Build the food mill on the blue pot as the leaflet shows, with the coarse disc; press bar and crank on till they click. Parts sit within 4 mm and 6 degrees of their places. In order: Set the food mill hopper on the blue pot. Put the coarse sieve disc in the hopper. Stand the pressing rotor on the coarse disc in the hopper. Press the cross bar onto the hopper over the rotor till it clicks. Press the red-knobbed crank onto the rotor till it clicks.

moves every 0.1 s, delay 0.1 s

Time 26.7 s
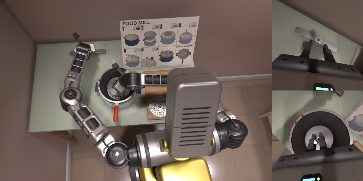C569 R476754357457586528555500584011e568728346 L429768414483585550595500532039e437704318

R501510500 L497524515500500501500
R500510500 L497517510
R500509500 L498508505
R500507500 L499503501
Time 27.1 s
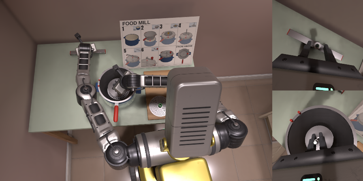C569 R475759357457586528555500584011e569730345 L428779422483585549595500532043e450714326

R500504499
hold
hold
hold
hold
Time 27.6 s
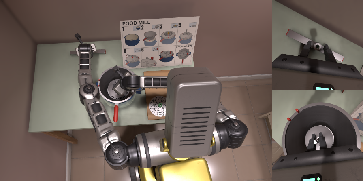C569 R475761357457586528555500584011e569731345 L427780422483585549595500532043e452714326

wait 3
R500500500500500499526 L500500500500500500460
L500500500500500500460
L500500500500500500475
R500500500
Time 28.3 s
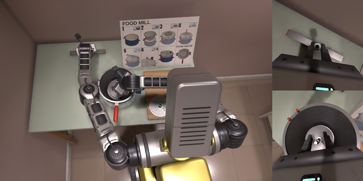C569 R475761357458586528555499584037e569731345 L427780422483585549595500532022e452714326

R501495499 L500496500
R502487498 L500488500
R504474498 L502476498501501500500
R506458496 L506464492
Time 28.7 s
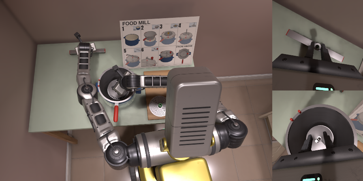C569 R476757356458586528555499584037e569730345 L428776422483585550595500532022e450713326

R515458493500497500500e506487508 L511458484500501500500
R532473489500490500500 L518460476500502499500
R547490488500484499500 L524465470
R554504487500481499500 L528469465500502500500
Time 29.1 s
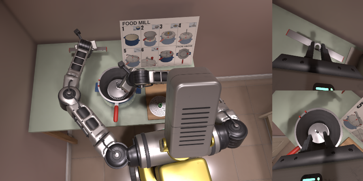C569 R486742353455586524546499589037e573725349 L433759414484585551595500530022e436700317

R556513486500479499500 L530473460
R557518485499478498500 L532477458499502500500
R558518486499478498500 L533480457e487485479
R558518486499479498500 L534482457e489486480
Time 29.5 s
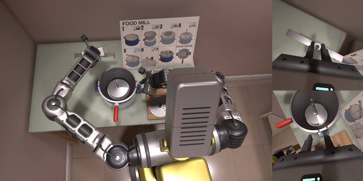C569 R507746348451586512521499598037e598731350 L445749399485584551596500528022e425691305

R558518485500479499500 L534483456499502500500e490490481
R558519485500478499500 L534483456e493491485
R559519485499478498500 L534483457500501500500e495491488
R559518486499478498500 L534483457500501499500e498490491
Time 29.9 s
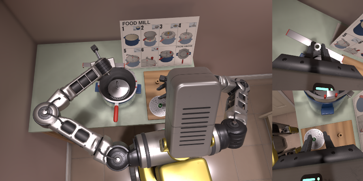C569 R536755341452587494484498599037e626733342 L462740377486585552597500526022e421686297

R557517486499479498500 L533485457499502500500
R552515487500481499500 L530491460
R545513489500484499500 L525498468499501500500
R532510493499488499500 L515506482
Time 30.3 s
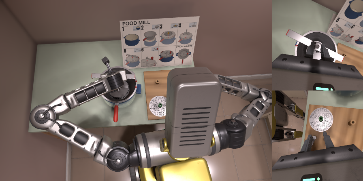C569 R560762335457588480456499590037e649727326 L475735359487585552597500524022e421683294

R520506496500492499500 L507509493
R509503499 L502507498
hold
hold
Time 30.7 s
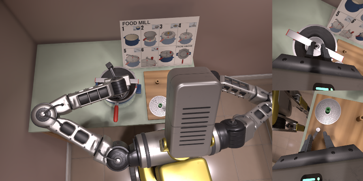C569 R568764333460589476447499585037e656722320 L478738356487585551597500524022e421683295

hold
R500500500
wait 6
R496510498500500500508 L500504501
R492520495 L500509502501500499500
R488527493 L500511502
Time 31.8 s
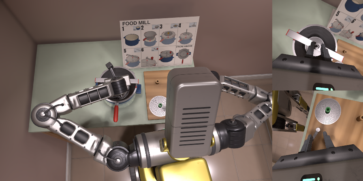C569 R567766333460589476448500585043e655723320 L478739356488585551597500524022e421684295

R487529493 L500511500
R489525494 L501512500
R493518495 L501513500
R496509497500501500500 L500513500e500503502
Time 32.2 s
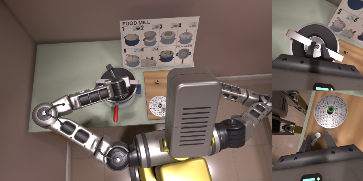C569 R562776331460589476448500585045e652730320 L478743357488585552597499524022e421686296

L500513500e500503502
R500500500 L500513501e501504503
L500515500
L500516500
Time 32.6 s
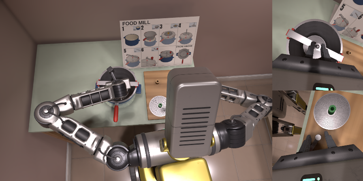C569 R561780329460589476448500586045e651731320 L478750357488585552597499524022e421688298

L500522500
L500522500
L500520500
L500513500
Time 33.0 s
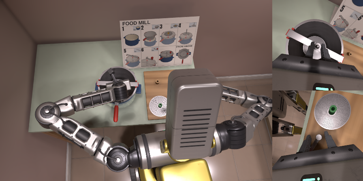C569 R561779329460589476448500586045e651731320 L478750357487582555597499524023e421689298

L500506500
L500504500
hold
hold
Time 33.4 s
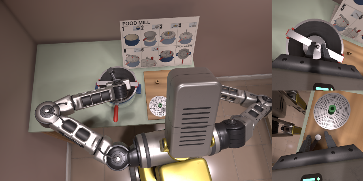C569 R561780329460589476448500586045e651732320 L478750357487584553597500524022e421689298

hold
L500500501500500500500
hold
hold
hold
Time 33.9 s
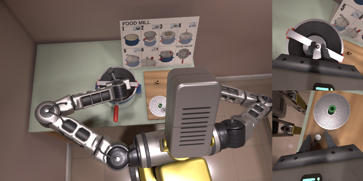C569 R561779329460589476448500586045e651731320 L478750357487584553597500524022e421689298

L500500500
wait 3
R500500500500500500460 L500500500500500500518
R500500500500500500460
R500500500500500500470
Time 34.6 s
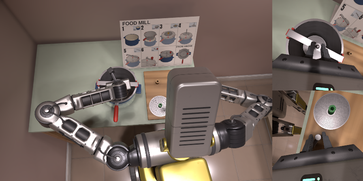C569 R561779330460589476448500586021e651731320 L478750357487584553597500524022e421689298

hold
hold
hold
hold
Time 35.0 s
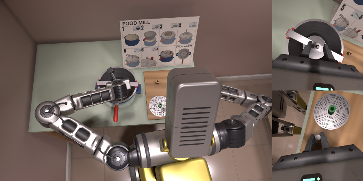C569 R561779330460589476448500586021e651731320 L478750357487584553597500524040e421689298

R500494500 L501497498
R499485500500499500500 L501491494
R488475504500498500500 L501480488
R471466509499497501500 L500469481
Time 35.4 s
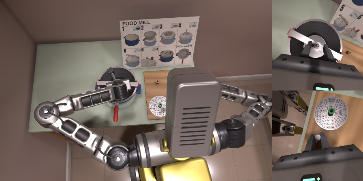C569 R561776330460589476448500585021e651730321 L479748356487584553597500524040e421688297

R457464513499497501500 L487467483500499500500
R449467515500497500500 L467471490500497500500
R445470516500496500500 L453478497500495500500
R444472516500496500500 L448485502500495500500
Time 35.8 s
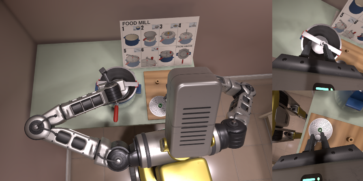C569 R541760336461588473443500582021e633734337 L470734349486584553596499527040e417685285

R445474517500497500500 L447488505500495500500
R445474517501497500500 L447489506500495500500
R444474516501496501500 L447489505500495500500
R443475516500496501500 L447489505500495501500
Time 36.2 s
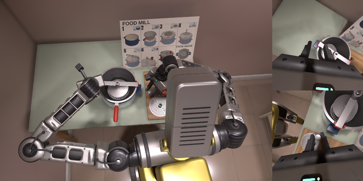C569 R516748343463588471439501579021e606729350 L446728351482584551594499534040e412691268

R443475517500497501500 L447489505500495501500
R444475518501497501500 L447489506500494500500
R446479517501497501500 L451490505500495500500
R447486516501497501500 L457491504500496500500
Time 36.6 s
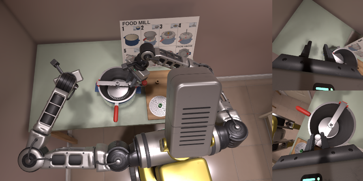C569 R492737350465588468434501575021e579718353 L423723353478584550591499542040e412695260

R460497512501497501500 L467493503500497501500
R480508507 L478495502501498501500
R494511504500499501500 L489497502
L497498501500499500500
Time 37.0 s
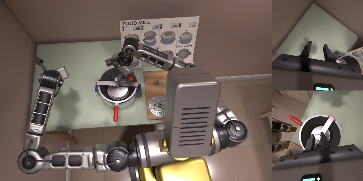C569 R478737354466588468431500573021e562709349 L410721354476584549589499545040e412695259

hold
hold
hold
R500503501
R500506501
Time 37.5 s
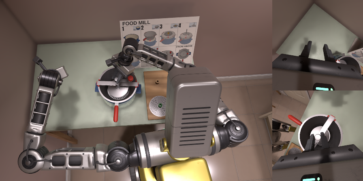C569 R478738354466588467431500572021e562710349 L410720354476584549589499546040e412695259

R500508500
R500508500501500500500
R500509500
R501510500
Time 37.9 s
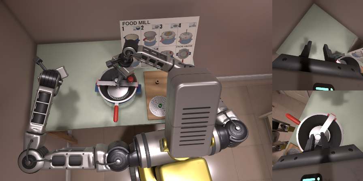C569 R477741354466588468431500572021e562711349 L410720354476584549589499546040e412695259

R500513500
R500514500
R500515500
R500521501
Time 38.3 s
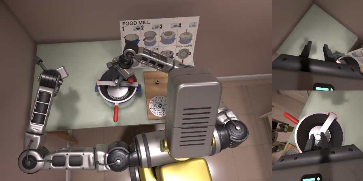C569 R477744354465588468431499572021e563713348 L410720354476584549589499546040e412695259

R501524501
R500523501
R500523501
R500521501
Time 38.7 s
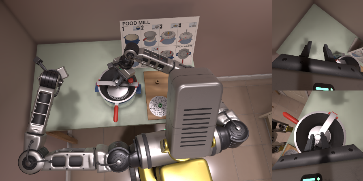C569 R478746354464587467431498572021e563714348 L410720354476584549589499546040e412695259

R500512501
R500503501
R500501501
R500500501
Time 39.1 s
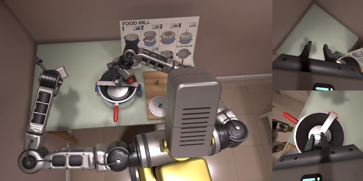C569 R478746354465588467431499572021e563714348 L410721354476584549589499546040e412695259

hold
hold
R500500500500500499521
hold
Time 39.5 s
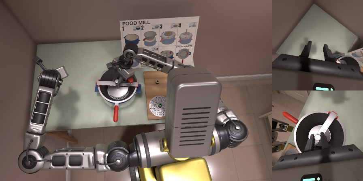C569 R478746354466588468431500572021e563714348 L410720354476584549589499546040e412695259

hold
hold
R501499500
R502493502
R505484504
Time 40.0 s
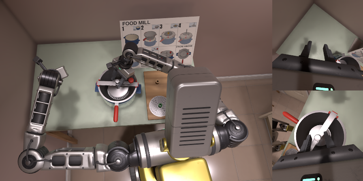C569 R478745354466588468431500572042e562713348 L410720354476584549589499546040e412695259

R511472503
R517462497
R521462481
R523468466
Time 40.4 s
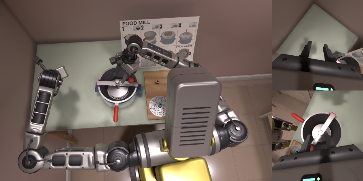C569 R483732353466588468431500572042e566708351 L410720354476584549589499546040e412695259

R521474461e517504505
R518480464
R513487473
R508492483
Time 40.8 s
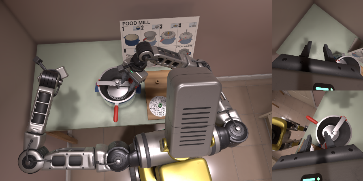C569 R492721338466589468431500572042e573708353 L410720354476584549589499546040e412695259

R504496492
hold
R500500500500500500500
hold
R499501501
R496505508
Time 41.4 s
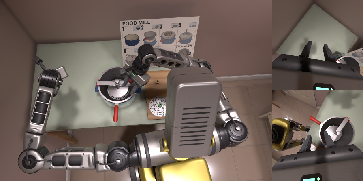C569 R494720335466588468431500573042e574708354 L410720354476584549589499546040e412695259

R491510518
R483517532
R478523542500500501500
R477528539
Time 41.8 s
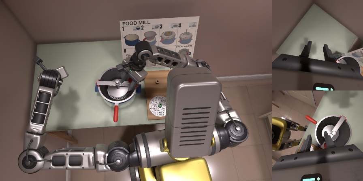C569 R490724343466588468431500572042e572708353 L410720354476584549589499546040e412695259

R478531530
R482532515
R487531502
R491525496
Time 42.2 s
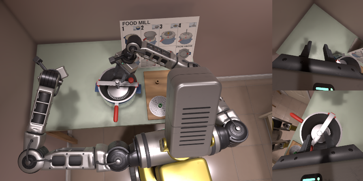C569 R480737355466588467431500572042e564709350 L410720354476584549589499546040e412695259

R493519496
R496510498
R499503499
hold
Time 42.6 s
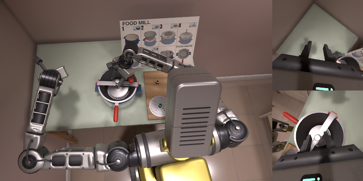C569 R477746354466588468431500572042e563713348 L410720354476584549589499546040e412695259

R500500500
R500500500500500500460
R500500500500500500460
R500500500500500500476
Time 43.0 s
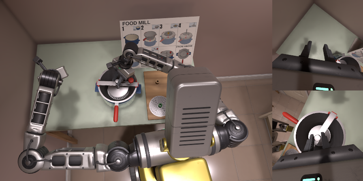C569 R477746354466588468431499572021e563713348 L410720354476584549589499546040e412695259

R500500500
hold
R500500499
R499500498
R499500498
R499500498
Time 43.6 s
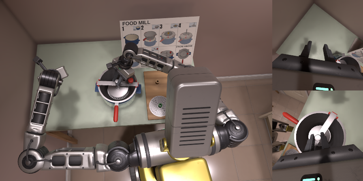C569 R477746354466588468431499573021e563714348 L410720354476584549589499546040e412695259

R499500498
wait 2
R498500497
R498500496
R498500496
R498500497
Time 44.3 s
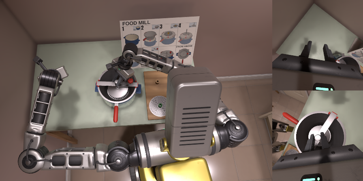C569 R477746353466588468431499572021e562714348 L410720354476584549589499546040e412695259

hold
R499500498
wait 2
R501500500
R502500502
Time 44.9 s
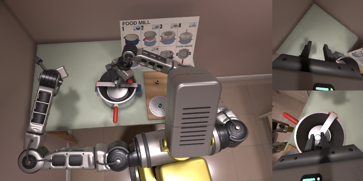C569 R477746352466588468431499572021e562714348 L410720354476584549589499546040e412695259

R503500503
R504500504
hold
hold
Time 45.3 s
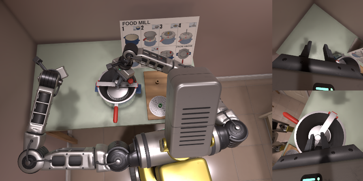C569 R477746353465588468431499572021e563714349 L409720354476584549589499546040e412695259

hold
R500500501500500500521
hold
hold
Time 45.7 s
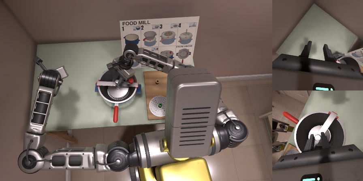C569 R478746353465588468431499572038e563714349 L410720354476584549589499546040e412695259

hold
R501499500
R503493502
R505484504
R511471502
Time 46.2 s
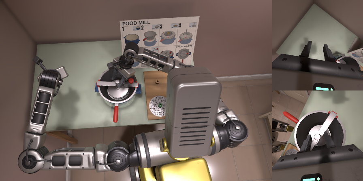C569 R478744354465588468431499572042e564713349 L410720354476584549589499546040e412695259

R517462496
R521462481e516492508
R523468466e517499507
R522475461e515503505
